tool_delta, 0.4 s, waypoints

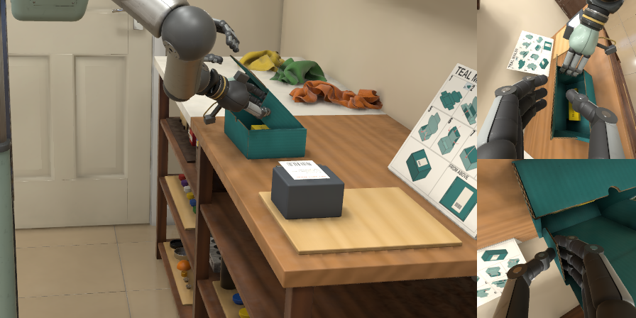R 85 483 1842, 72 43 54, -44 -31 84, 0, tips 0 -9 144, 23 5 145, 0 7 146, -23 9 147. L -18 366 1956, 68 42 -61, -63 76 -18, 30, tips 0 25 145, 23 -23 146, 0 -23 146, -23 -23 146. Base. Camera 1489, 2 32 95, 100 -5 0

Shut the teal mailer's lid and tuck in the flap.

R500500501500500500500t500511495i500494497m500495498r500490495 L497498532497480497501t500500500i500500500m500500500r500500500 B500500500
